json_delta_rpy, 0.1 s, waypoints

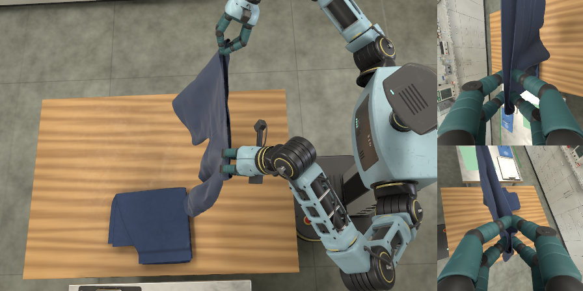R 514 -181 1466, 45 56 -70, 89 -27 36, 0, tips 19 -3 130, 19 6 133, -19 5 133, -19 -7 133. L 516 127 1452, 60 -18 -78, -80 0 -61, 0, tips 20 7 132, 19 -8 133, -19 -10 133, -19 5 132. Base. Camera 499 382 2420, 4 -30 -95, -100 2 -5

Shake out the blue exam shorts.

{"right": {"position": {"x": -0.6, "y": 0.3, "z": 1.1}, "rotation": {"roll": -0.1, "pitch": 0.0, "yaw": 0.0}, "thumb": {"thumb_x": 0.0, "thumb_y": 27.4, "thumb_z": -19.8}, "index": {"index_x": 0.0, "index_y": -43.7, "index_z": -37.9}, "middle": {"middle_x": 0.0, "middle_y": -43.2, "middle_z": -37.6}, "ring": {"ring_x": 0.0, "ring_y": 45.1, "ring_z": -39.1}}, "left": {"position": {"x": -0.6, "y": 0.0, "z": 0.9}, "rotation": {"roll": -0.4, "pitch": 0.2, "yaw": 0.0}, "thumb": {"thumb_x": -0.9, "thumb_y": -31.9, "thumb_z": -21.6}, "index": {"index_x": 0.0, "index_y": 44.9, "index_z": -38.0}, "middle": {"middle_x": 0.0, "middle_y": 43.4, "middle_z": -35.7}, "ring": {"ring_x": 0.0, "ring_y": -42.9, "ring_z": -37.5}}, "base": {"forward": 1.0, "left": 0.9, "turn_left": 0.0}}
